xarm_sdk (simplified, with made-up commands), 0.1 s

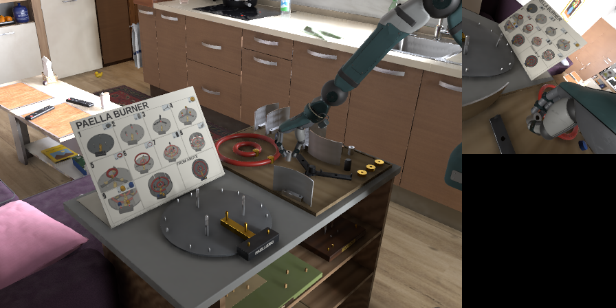R 569 279 97, 0 0 -100, 89 46 0, 12, tips 15 34 124, 24 60 125, 6 62 125. Base. Camera -254 1258 751, 66 -59 -46, -66 -75 1
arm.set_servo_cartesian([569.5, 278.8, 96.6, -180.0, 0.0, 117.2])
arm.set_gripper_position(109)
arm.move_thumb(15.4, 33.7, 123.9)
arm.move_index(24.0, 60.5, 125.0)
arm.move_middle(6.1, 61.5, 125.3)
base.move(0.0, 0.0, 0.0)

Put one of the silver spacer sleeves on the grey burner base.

arm.set_servo_cartesian([567.1, 292.7, 146.5, -180.0, 0.0, 118.2])
arm.set_gripper_position(1)
arm.move_thumb(16.5, 45.3, 120.4)
arm.move_index(22.9, 55.0, 123.2)
arm.move_middle(5.9, 55.2, 122.9)
